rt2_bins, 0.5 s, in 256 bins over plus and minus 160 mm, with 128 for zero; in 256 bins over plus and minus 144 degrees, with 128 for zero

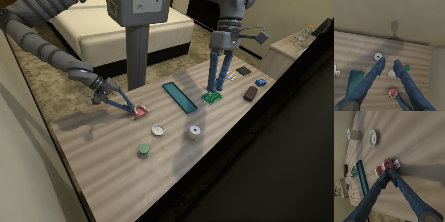R 452 -302 44, 47 57 -67, -18 -69 -70, 1. L 712 -123 306, 35 -20 -91, -1 -98 21, 22. Camera 896 -529 609, -45 49 -75, 60 79 16

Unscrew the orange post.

0 128 129 128 127 127 129 255 128 128 128 128 128 128 210
